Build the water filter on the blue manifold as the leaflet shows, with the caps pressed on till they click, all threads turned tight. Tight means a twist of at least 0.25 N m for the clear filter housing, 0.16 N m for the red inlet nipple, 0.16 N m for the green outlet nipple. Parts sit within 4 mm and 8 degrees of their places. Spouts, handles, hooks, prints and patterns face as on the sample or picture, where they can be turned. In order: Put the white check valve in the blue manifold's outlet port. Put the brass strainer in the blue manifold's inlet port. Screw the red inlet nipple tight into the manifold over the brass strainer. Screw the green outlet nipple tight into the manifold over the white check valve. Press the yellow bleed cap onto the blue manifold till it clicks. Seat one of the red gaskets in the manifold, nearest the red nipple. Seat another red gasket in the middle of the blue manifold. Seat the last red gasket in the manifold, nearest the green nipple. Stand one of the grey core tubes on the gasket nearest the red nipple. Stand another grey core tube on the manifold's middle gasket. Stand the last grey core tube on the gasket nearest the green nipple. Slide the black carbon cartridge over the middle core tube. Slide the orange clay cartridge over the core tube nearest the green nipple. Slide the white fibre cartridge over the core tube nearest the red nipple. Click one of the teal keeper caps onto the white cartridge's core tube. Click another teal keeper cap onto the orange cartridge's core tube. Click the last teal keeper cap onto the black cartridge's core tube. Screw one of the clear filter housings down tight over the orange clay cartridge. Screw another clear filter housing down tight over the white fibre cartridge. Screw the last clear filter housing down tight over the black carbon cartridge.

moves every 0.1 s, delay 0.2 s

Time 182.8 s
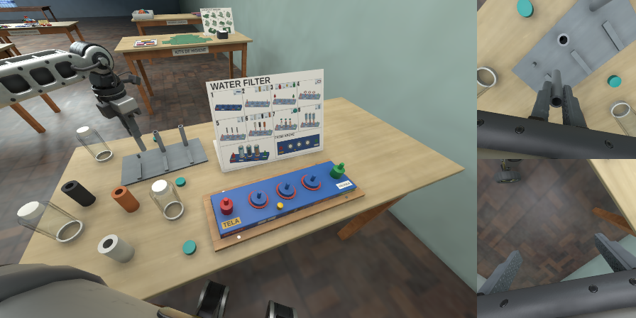C546 R621565270500600500518500598110e626532201 L423585353500600501584501445017e386532290 E515546

L559496473500508499500e512495514
L559497473500508499500
L558496474499508499500
L558496474499508500500
L558496474500508500500
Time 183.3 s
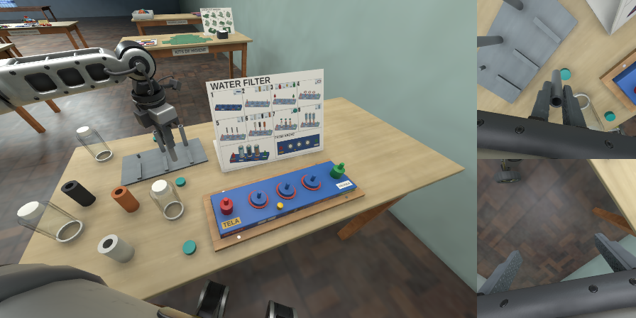C546 R621565270500600500518500598110e626532201 L454583338500600500575500434017e394529299 E515546

L558496473500508500500
L558496474500508499500e540493525
L558496474500507499500e547492524
L558495474500507499500e549492521
L557496474499506500500
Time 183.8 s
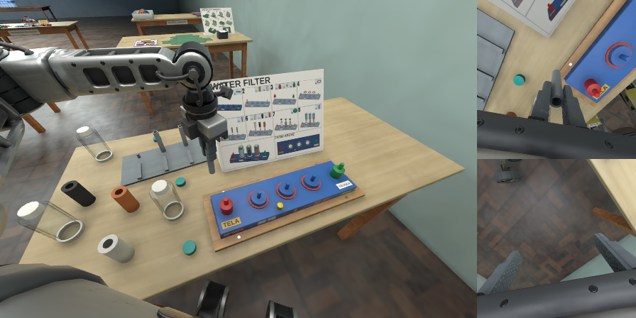C546 R621565270500600500518500598110e626532201 L486581323500600501564501423017e415526313 E515546

L554497476499505500500
L544500480500504499500
L531504485
L518506492
hold
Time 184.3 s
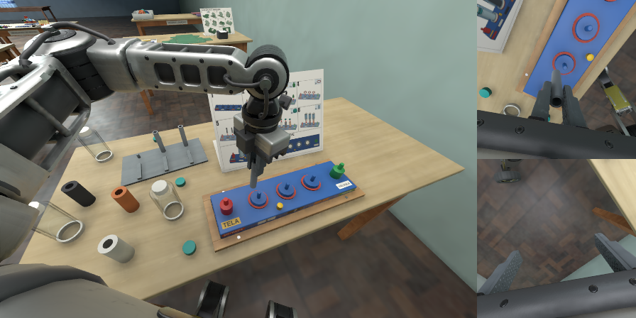C546 R621565270500600500518500598110e626532201 L512580311500600500558500418017e440525319 E515546

L501501500
hold
hold
L499504500
L499509500
L499513500
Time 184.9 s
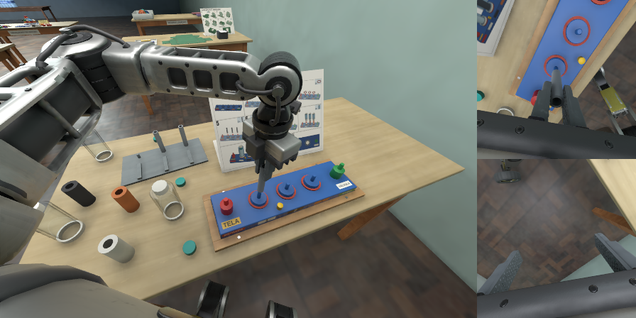C546 R621565270500600500518500598110e626532201 L514581311500600500558500418017e442526319 E515546

L499513500
L500513500
L500514500
L500516500
L499515500
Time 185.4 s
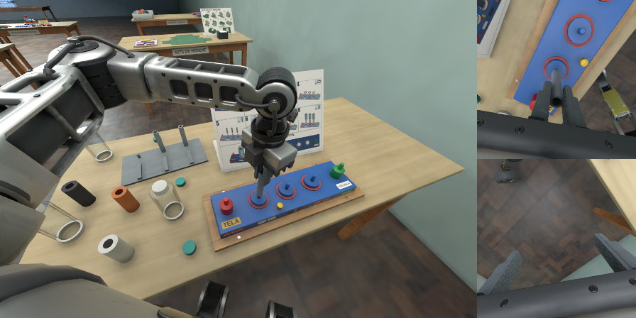C546 R621565270500600500518500598110e626532201 L513587311500600500558500418017e442529319 E515546

L499510500
hold
L500503500
L500501500
L500500500
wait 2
L500500500500501500521
hold
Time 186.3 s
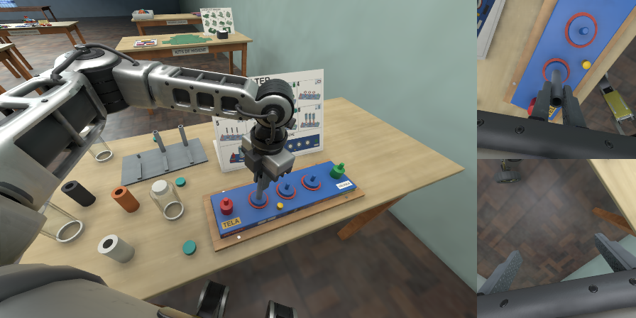C546 R621565270500600500518500598110e626532201 L513591311500600500558500418017e442530319 E515546

L500500500500500500500
hold
L500494500
L500484500
L493474504
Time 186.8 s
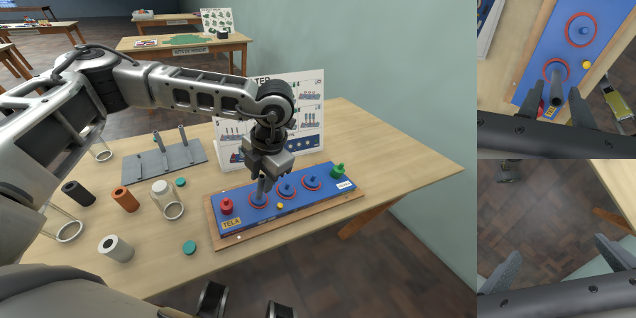C546 R621565270500600500518500598110e626532201 L513590311500600500557500418038e442530319 E515546

L481468512
L468473521
L455486529
L448494535
L446497536e453500484
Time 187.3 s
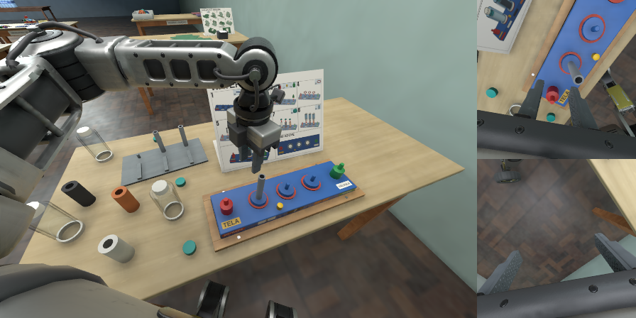C546 R621565270500600500518500598110e626532201 L500577319501600500557500418038e428525317 E515546

L446498535
L446497535
L446497536
L446498536
L446499536
